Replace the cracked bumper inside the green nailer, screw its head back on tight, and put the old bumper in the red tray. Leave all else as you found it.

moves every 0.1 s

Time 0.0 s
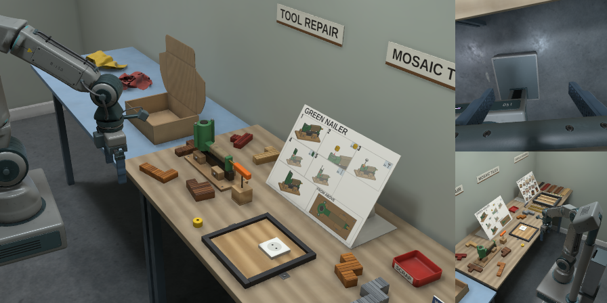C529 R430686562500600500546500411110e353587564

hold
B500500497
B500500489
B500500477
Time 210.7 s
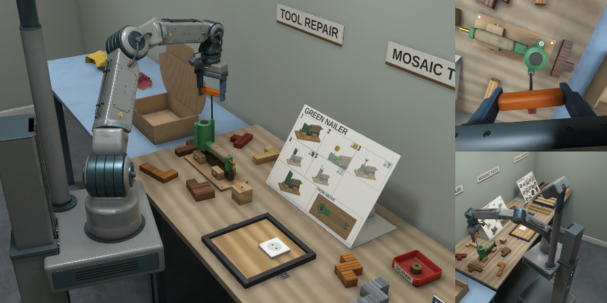C529 R489685688500600499417500555083e434618621

R499492500500472501500
R499492499500454501500
R501497499500446500500
R502499500500445500500
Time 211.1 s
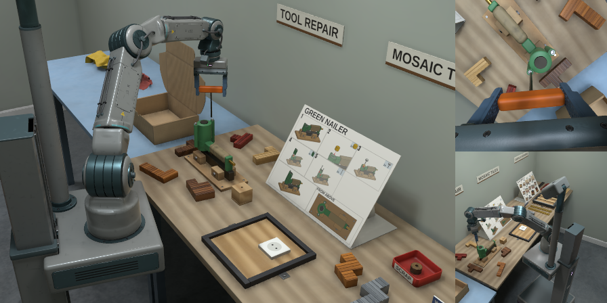C529 R489682688500600499400500499083e437615619

R501498500500445501500
R501497499500445501500
R501498500500445500500e507496495
R500498500500445500500
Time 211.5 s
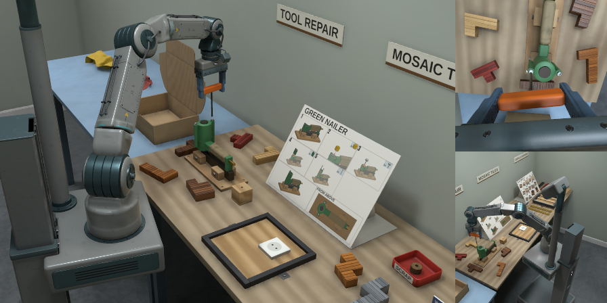C529 R489682688500600499433500426083e441613616

R500498500500445501500
R502498497500448501500
R507498483500464500500
R512498467500480500500
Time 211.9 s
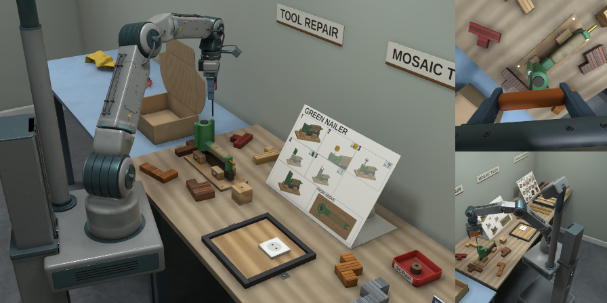C529 R491681685501600500498500400083e445610611

R516504455500487500500
R519511450500489500500
R519516450500489500500
R518517451499489500500
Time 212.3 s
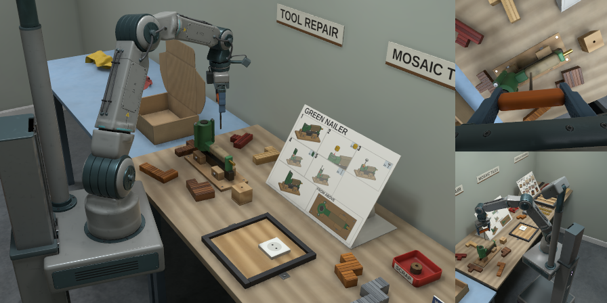C529 R499685665501600501516500401083e447601599

R518517451499489500500e503490479
R518517451500489501500e503491480
R517517451500488501500
R518519452500488500500
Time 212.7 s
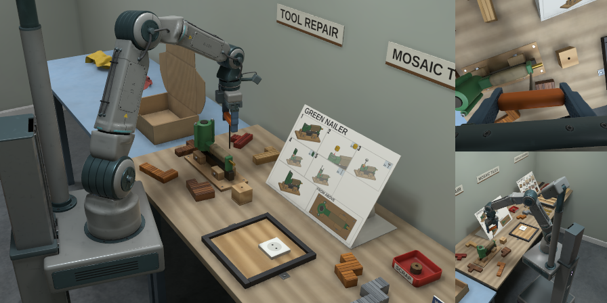C529 R507693644500600500533500406083e449597590

R517522453500489500500
R516524455499489500500
R515524460499490500500
R512521469500492500500
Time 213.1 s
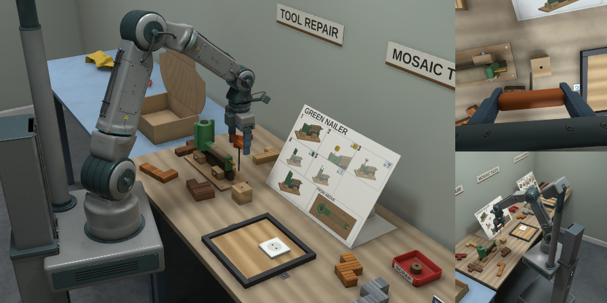C529 R514703625500600500548500413083e453596584

R506512483500495500500
R502503494
hold
hold
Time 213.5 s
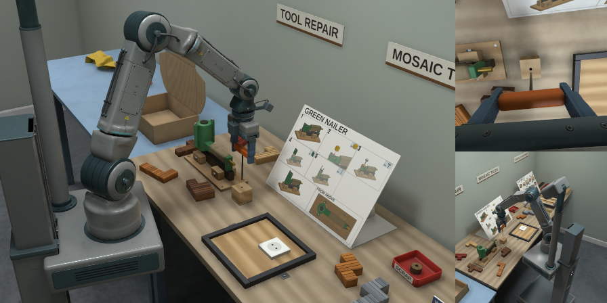C529 R516706620500600500552500415083e455596583

hold
R499511501
R499521501
R501521500
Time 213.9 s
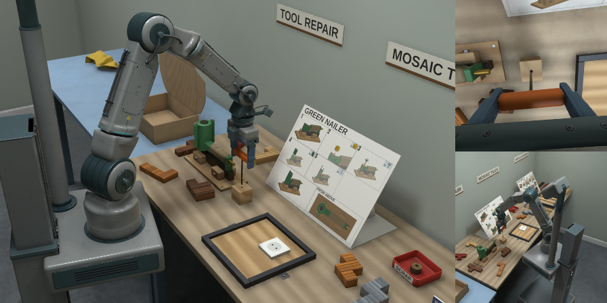C529 R516712621500600500552500415083e457598585

R501513500
R500506499
hold
R500500500
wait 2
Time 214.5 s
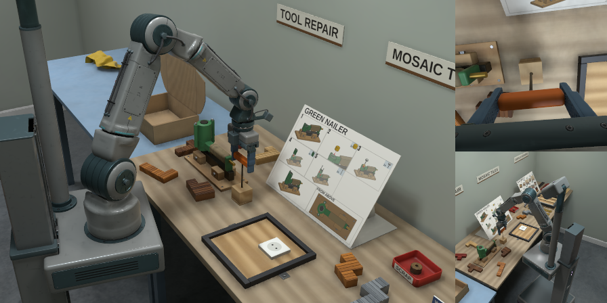C529 R516714621500600500552500415083e458599587

hold
R500514500
R500527500
R500525500
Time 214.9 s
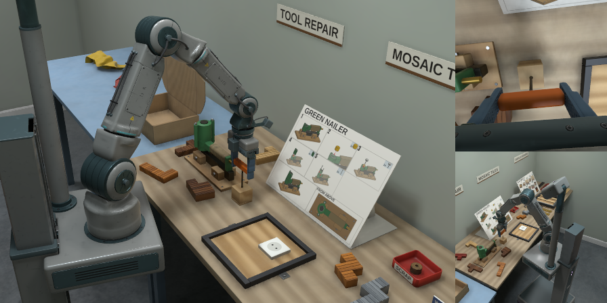C529 R516722621500600500552500415083e461601590

R500515500500500500527
R499506499
hold
hold
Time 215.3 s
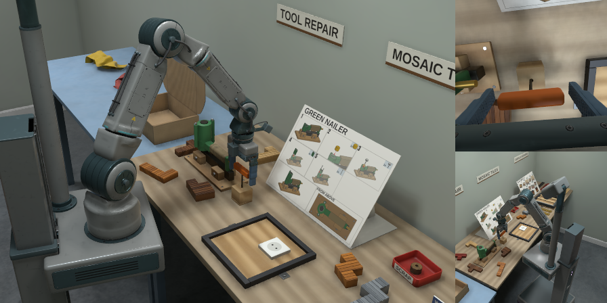C529 R516724621500600500552500415110e463603591

hold
hold
hold
R500481500
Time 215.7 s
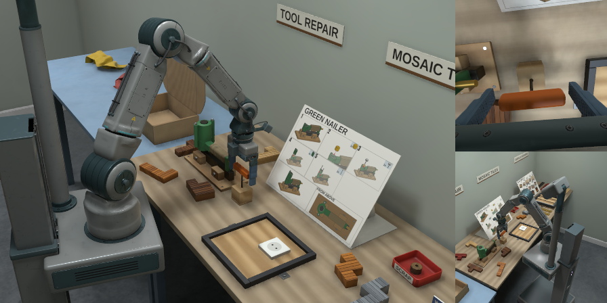C529 R516724621500600500552500415110e463603591

R500461499
R494452495
R488454492
R481460485
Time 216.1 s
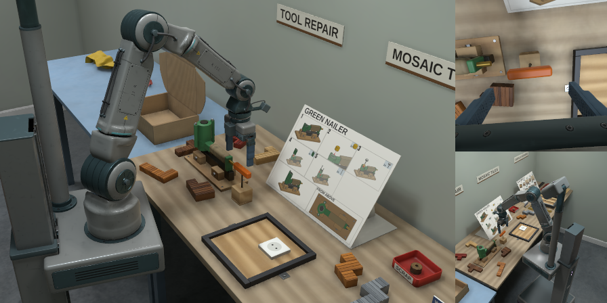C529 R512704618500600500552500415110e454595581

R475465480
R474470480
R478476483
R487487490
